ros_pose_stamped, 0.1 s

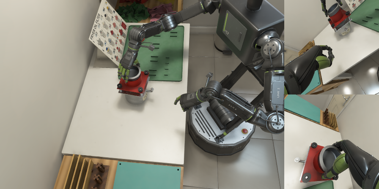R 616 -140 974, 0 0 -100, 85 52 0, 96, tips 16 -14 122, 21 107 124, 4 94 125, -13 94 121, -28 106 100. L 439 173 944, -1 0 -100, -82 57 0, 0, tips 33 -78 95, 29 -109 122, 5 -40 64, -10 -38 58, -22 -37 55. Base. Camera 823 773 2087, -15 -55 -82, -92 38 -9
right_pose: {position: {x: 0.6156, y: -0.1400, z: 0.9740}, orientation: {x: 0.487, y: 0.873, z: -0.001, w: 0.001}}
right_gripper: {position: 0.0960}
right_thumb: {thumb_x: 0.0158, thumb_y: -0.0136, thumb_z: 0.1220}
right_index: {index_x: 0.0214, index_y: 0.1066, index_z: 0.1238}
right_middle: {middle_x: 0.0039, middle_y: 0.0940, middle_z: 0.1252}
right_ring: {ring_x: -0.0126, ring_y: 0.0940, ring_z: 0.1214}
right_little: {little_x: -0.0280, little_y: 0.1063, little_z: 0.1005}
left_pose: {position: {x: 0.4389, y: 0.1729, z: 0.9439}, orientation: {x: 0.462, y: -0.887, z: -0.001, w: 0.002}}
left_gripper: {position: 0.0000}
left_thumb: {thumb_x: 0.0327, thumb_y: -0.0781, thumb_z: 0.0946}
left_index: {index_x: 0.0288, index_y: -0.1093, index_z: 0.1215}
left_middle: {middle_x: 0.0055, middle_y: -0.0400, middle_z: 0.0636}
left_ring: {ring_x: -0.0098, ring_y: -0.0380, ring_z: 0.0584}
left_little: {little_x: -0.0223, little_y: -0.0374, little_z: 0.0547}
base: {forward: 0.0000, left: 0.0000, turn_left: 0.000}

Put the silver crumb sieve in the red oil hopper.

right_pose: {position: {x: 0.6154, y: -0.1401, z: 0.9725}, orientation: {x: 0.488, y: 0.873, z: -0.002, w: 0.001}}
right_thumb: {thumb_x: 0.0148, thumb_y: -0.0176, thumb_z: 0.1210}
right_index: {index_x: 0.0214, index_y: 0.1106, index_z: 0.1218}
right_middle: {middle_x: 0.0039, middle_y: 0.0970, middle_z: 0.1252}
right_ring: {ring_x: -0.0126, ring_y: 0.0980, ring_z: 0.1214}
right_little: {little_x: -0.0280, little_y: 0.1093, little_z: 0.0984}
left_pose: {position: {x: 0.4390, y: 0.1727, z: 0.9438}, orientation: {x: 0.462, y: -0.887, z: -0.002, w: 0.002}}
left_thumb: {thumb_x: 0.0327, thumb_y: -0.0780, thumb_z: 0.0946}
left_index: {index_x: 0.0288, index_y: -0.1095, index_z: 0.1215}
left_middle: {middle_x: 0.0054, middle_y: -0.0400, middle_z: 0.0635}
left_ring: {ring_x: -0.0098, ring_y: -0.0381, ring_z: 0.0582}
left_little: {little_x: -0.0220, little_y: -0.0376, little_z: 0.0550}
base: {forward: 0.0000, left: 0.0001, turn_left: 0.000}
